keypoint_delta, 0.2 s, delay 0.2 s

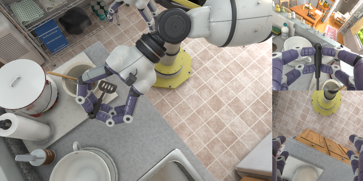R -13 771 628, 0 100 0, 92 0 -40, 202, tips 29 -117 235, 29 116 235, -29 116 235, -29 -116 235. L -132 568 125, -67 48 -57, -75 -41 53, 15, tips 29 21 211, 29 -19 209, -29 -18 209, -29 20 211. Camera 999, 0 95 32, 100 0 0

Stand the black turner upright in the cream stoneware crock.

R500500500500500499500500499 L462470574475459520445441525t500487491i500518491m500516493r500480488
